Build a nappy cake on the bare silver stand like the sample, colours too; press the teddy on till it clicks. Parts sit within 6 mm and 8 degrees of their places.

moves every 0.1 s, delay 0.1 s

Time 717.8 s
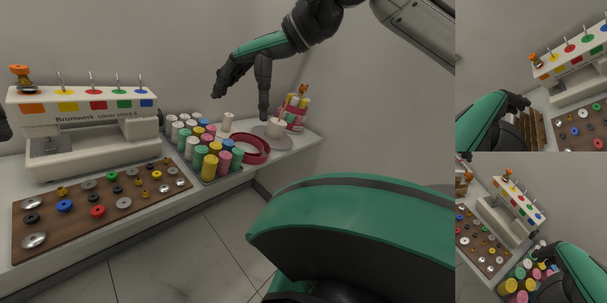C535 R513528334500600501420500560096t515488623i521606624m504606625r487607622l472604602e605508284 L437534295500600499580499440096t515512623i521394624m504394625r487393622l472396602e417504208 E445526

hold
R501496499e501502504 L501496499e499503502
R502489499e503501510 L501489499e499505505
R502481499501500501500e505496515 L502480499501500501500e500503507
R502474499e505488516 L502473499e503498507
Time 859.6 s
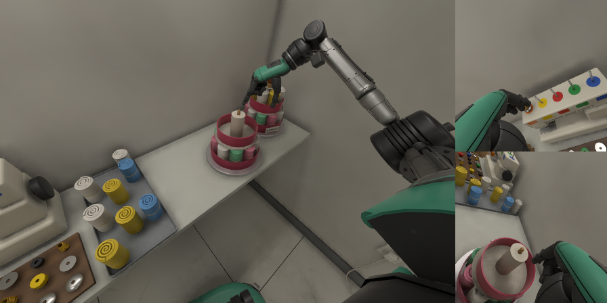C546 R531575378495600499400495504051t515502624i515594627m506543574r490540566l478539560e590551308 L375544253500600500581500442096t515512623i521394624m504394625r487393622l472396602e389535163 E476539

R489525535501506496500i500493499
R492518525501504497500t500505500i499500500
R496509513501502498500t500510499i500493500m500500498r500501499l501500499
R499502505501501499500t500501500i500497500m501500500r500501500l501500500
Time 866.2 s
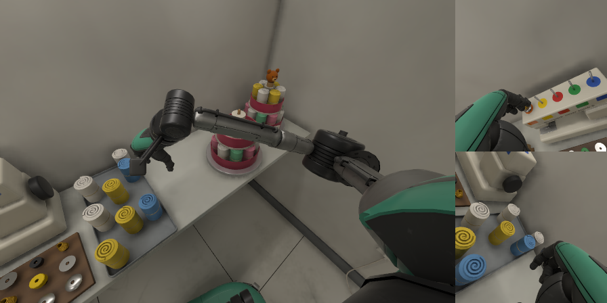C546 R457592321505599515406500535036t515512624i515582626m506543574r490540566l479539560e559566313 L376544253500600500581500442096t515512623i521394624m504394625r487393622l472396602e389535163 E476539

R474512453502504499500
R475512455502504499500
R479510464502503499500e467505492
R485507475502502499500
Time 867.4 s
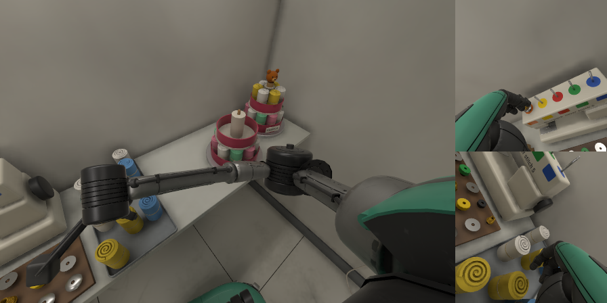C546 R442602295509598519409500542034t515513624i515581626m506543574r490540566l479539560e538573307 L376544253500600500581500442096t515512623i521394624m504394625r487393622l472396602e389535163 E476539

R501511500t500504500i500495500m500500501r500500501l500500501
R500507500i500495500
R500503500t500504500i500494500
Ri500495500
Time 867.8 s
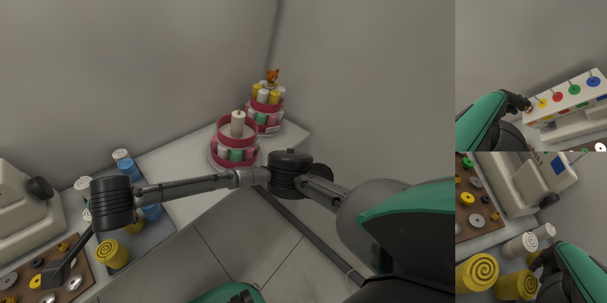C546 R442607295509598519409500542027t516517624i515576626m506543574r490540566l478539560e539575306 L376544253500600500581500442096t515512623i521394624m504394625r487393622l472396602e389535163 E476539

Rt500502500i500497499r500500499l500500499
Rt500502500i500496499m500500498r500500498l500500498
Rt500504499i500495499m500500497r500500497l501500497
Rm500500497r500500497
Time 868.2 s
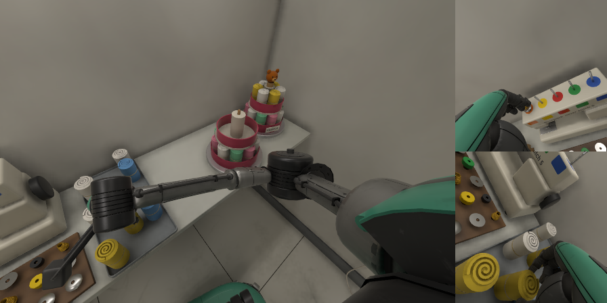C546 R442607295509598519409500542026t515518624i515574625m506543574r490540565l478539559e539575306 L376544253500600500581500442096t515512623i521394624m504394625r487393622l472396602e389535163 E476539

Rm500500497l500501498
hold
R500492500
R500478500
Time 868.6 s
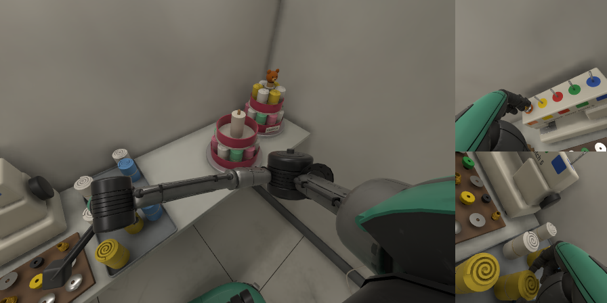C546 R442607295509598519409500542025t515518624i515573625m506544570r490540563l478540556e539575306 L376544253500600500581500442096t515512623i521394624m504394625r487393622l472396602e389535163 E476539

R500462499t500504500r500501499
R500450499e487481509
R504445502e489477510
R511445508500498500500
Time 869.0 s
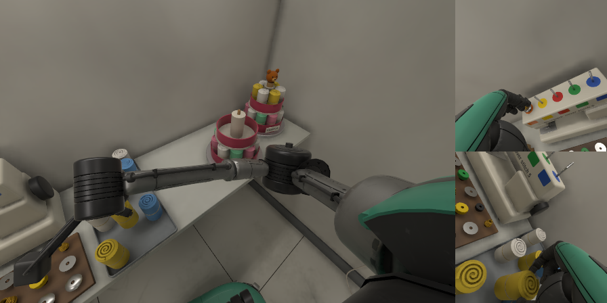C546 R442594295508598519409500542024t515519624i515573625m506543570r490541562l478540556e536571308 L376544253500600500581500442096t515512623i521394624m504394625r487393622l472396602e389535163 E476539

R522455517500495500500
R534469527500492500500
R542480534500491499500
R545484536500490499500
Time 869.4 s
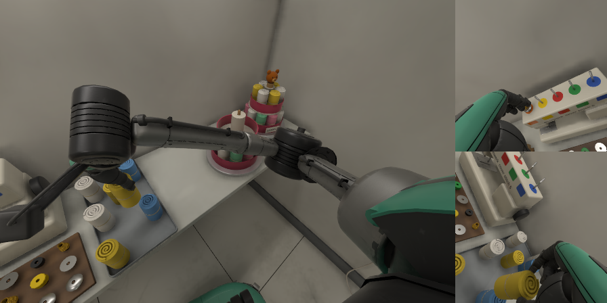C546 R450576301507598520407499537024t516519624i515573625m506543570r490541562l478540556e541564313 L376544253500600500581500442096t515512623i521394624m504394625r487393622l472396602e390535163 E476539

R545485535500490500500
R544485535499490500500
R544485535500490500500
R544485535500490499500
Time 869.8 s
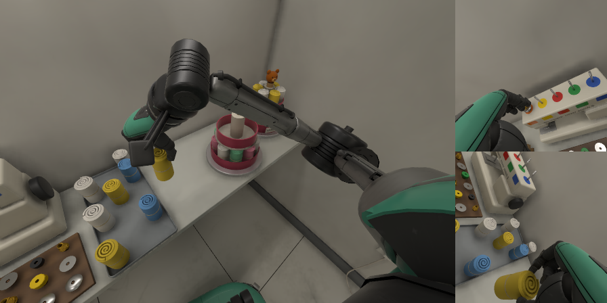C546 R468570316504598520403499523024t516519624i515573625m506543570r490541562l478540556e563562314 L375544253500600500581500442096t515512623i521394624m504394625r487393622l472396602e389535163 E476539

R544485535500489499500
R544484536499489500500
R544484536500490500500
R544486536500490500500
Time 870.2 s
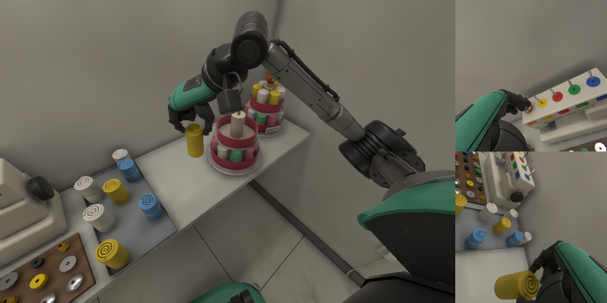C546 R486564330501598521400500508024t516519624i515573625m506543570r490541562l478540556e581558310 L375544253500600500581500442096t515512623i521394624m504394625r487393622l472396602e389535163 E476539

R544488536500490500500
R545491536500489500500
R545494537500489499500
R545498537500490499500
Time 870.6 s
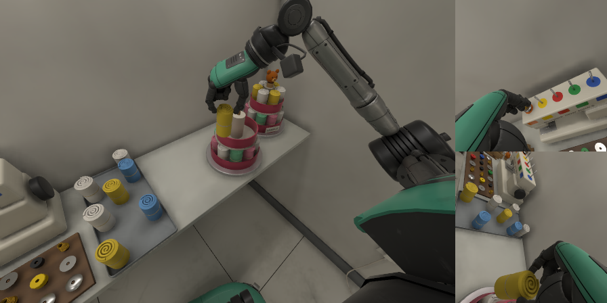C546 R504559345498598520400499494024t516519624i515573625m506543570r490541562l478540556e592555305 L375544253500600500581500442096t515512623i521394624m504394625r487393622l472396602e389535163 E476539

R540500532500491500500
R531502525501493500500e506494498
R519502515501495500500
R508501507
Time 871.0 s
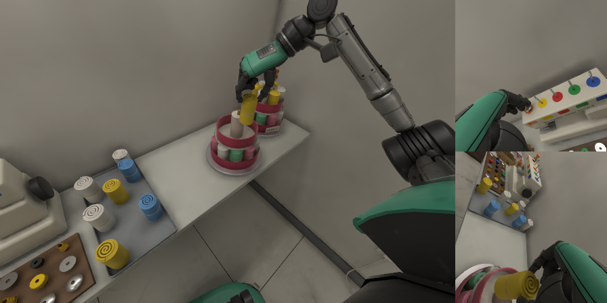C546 R520559358495598520402499481024t516519624i515573625m506543570r490541562l478540556e595552304 L375544253500600500581500442096t515512623i521394624m504394625r487393622l472396602e389535163 E476539

hold
hold
hold
Rt499503500i501497500
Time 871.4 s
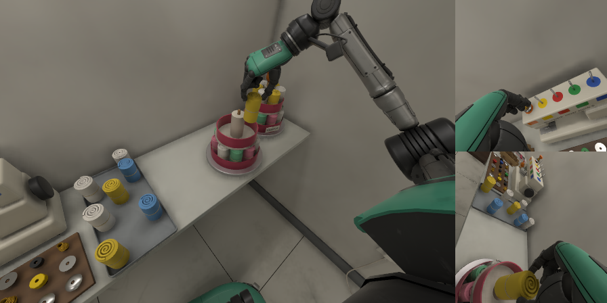C546 R523559360495598520402499479024t515519624i515573625m506543570r490541562l478540556e596552304 L376544253500600500581500442096t515512623i521394624m504394625r487393622l472396602e389535163 E476539

R500501499
R499508500502500500500
R499516500504500501500
R499521500504500502500t500504499i500496499
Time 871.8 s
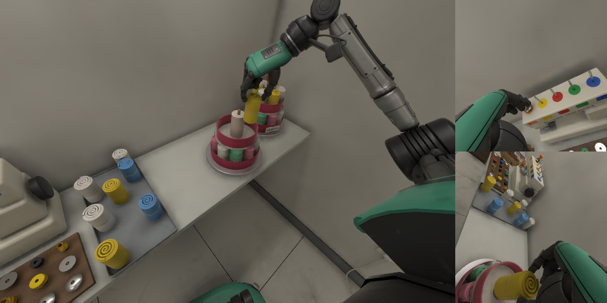C546 R523561360495598521402500479024t515519624i515573626m506543570r490541562l478540556e596552303 L376544253500600500581500442096t515512623i521394624m504394625r487393622l472396602e389535163 E476539

R500521500504500502500
R500520501
R500519501501500501500
R500518500
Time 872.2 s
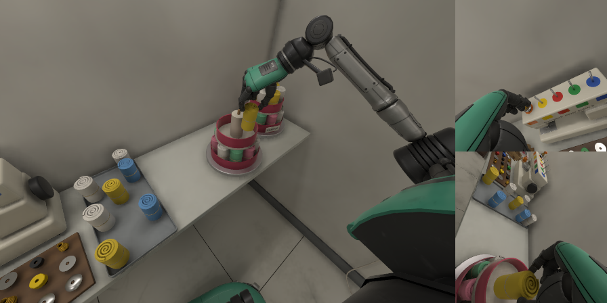C546 R522569360493596526402499479023t515519624i515573625m506543570r490541562l478540556e600554299 L376544253500600500581500442096t515512623i521394624m504394625r487393622l472396602e389535163 E476539

R500518500499500500500
R499519500499500499500
R499519501498500498500
R499517501497500498500
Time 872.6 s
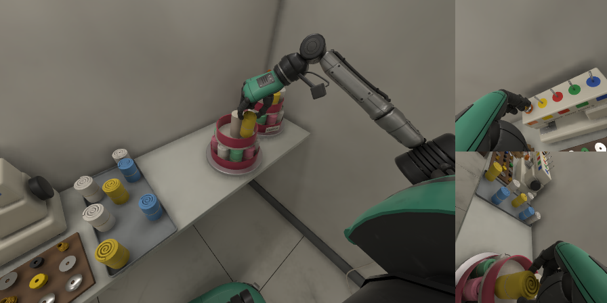C546 R522577360493596526402499479023t515520624i515572625m506543570r490541562l478540556e601556297 L376544253500600500581500442096t515512623i521394624m504394625r487393622l472396602e389535163 E476539

R499513501497500498500
hold
R500502500
hold
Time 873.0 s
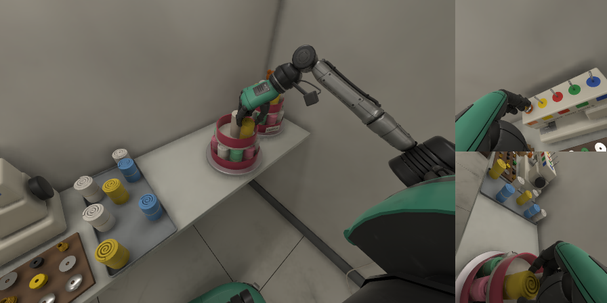C546 R522582360496597522402500479023t515520624i515572625m506543570r490541562l478540556e599558298 L376544253500600500581500442096t515512623i521394624m504394625r487393622l472396602e389535163 E476539

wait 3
Rt501504500
hold
hold
R501502500t501502500i500498500
Rt500500499i500499500
R500502500t500499500i500501500
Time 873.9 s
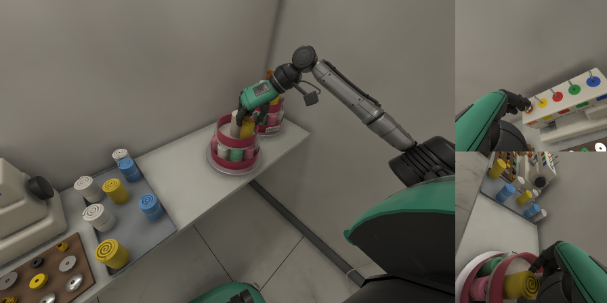C546 R522583360496597522402500479023t515520624i515573625m506543570r490541562l478540556e600558298 L376544253500600500581500442096t515512623i521394624m504394625r487393622l472396602e389535163 E476539

Rt500498500i500502500
R500499500t500497500i500503500
R500495500t500497500i500503500
R500484499t500495500i500506500m500500502r500500502l500500501
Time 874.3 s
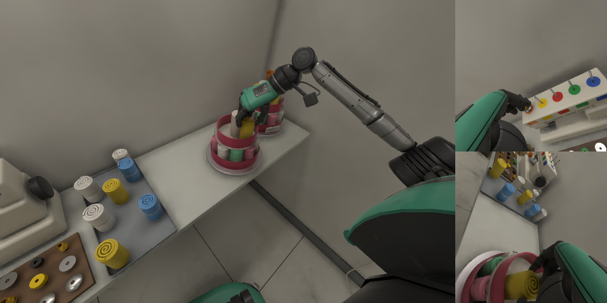C546 R522583360496597522402500479026t514518624i515575625m506543570r490541562l478540556e600558298 L376544253500600500581500442096t515512623i521394624m504394625r487393622l472396602e389535163 E476539

R496475497500501500500t500498500i500503500m500500503l500500502
R481478487499504499500t500495500i500505500m500500504
R464489476497507499500t501497500r500500502
R454497470497509499500l501500501
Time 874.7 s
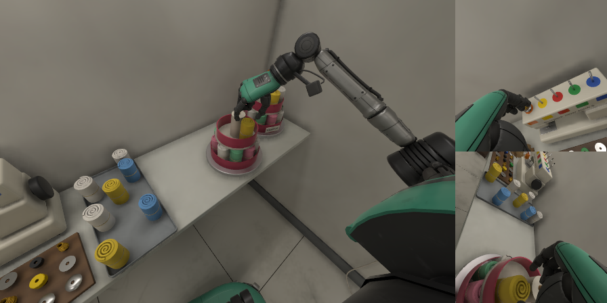C546 R519576359497598522402501481032t514514624i515580625m506543572r490541563l478540558e598557300 L375544253500600500581500442096t515512623i521394624m504394625r487393622l472396602e389535163 E476539

R452501469497509500500r500500502
R453505469497509500500r500499501
R453508469496509500500r500499501l500499501
R453510470497509501500
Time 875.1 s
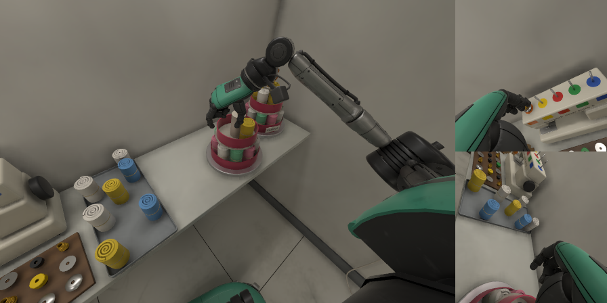C546 R500576346500598518400501494036t515512624i515582625m506543574r490541565l479540559e591560304 L376544253500600500581500442096t515512623i521394624m504394625r487393622l472396602e389535163 E476539

R454513470497508501500
R454514471497508501500
R454514471497509500500
R454514470497509500500
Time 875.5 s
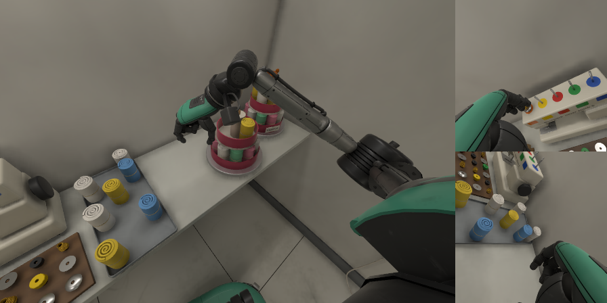C546 R481580334501599513400501506036t515511624i515582625m506543574r490540566l478539559e578566308 L376544253500600500581500442096t515512623i521394624m504394625r487393622l472396602e389535163 E476539

R455514470497509501500
R455515471497509501500
R454515471497509501500
R454515470497509501500
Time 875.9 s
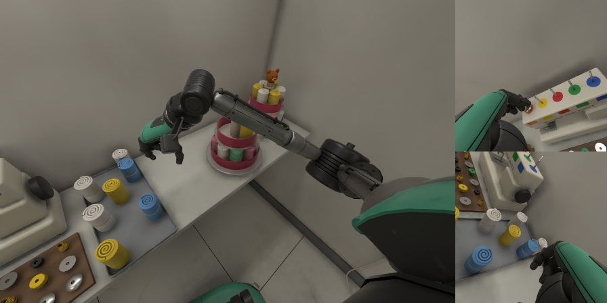C546 R462586322502600509402501518036t515511624i515582625m506543574r490540566l478539559e562571310 L376544253500600500581500442096t515512623i521394624m504394625r487393622l472396602e389535163 E476539

R454514470498509501500
R455514471498508502500
R455514471497508502500e459505490
R455515471497509502500
